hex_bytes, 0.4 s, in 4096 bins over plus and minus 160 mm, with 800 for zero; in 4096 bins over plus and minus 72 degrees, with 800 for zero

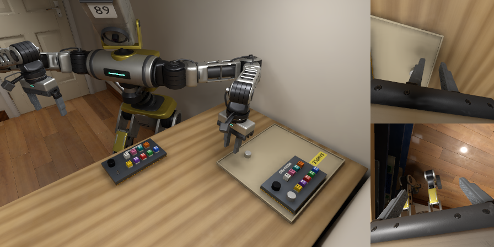R -497 425 663, 0 100 0, -95 0 32, 110. L 158 502 545, -1 100 0, -65 0 76, 31. Base. Camera 563, 0 59 80, 100 0 0

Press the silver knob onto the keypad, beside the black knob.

80080080080080080000059466188E800800800B7D800800800
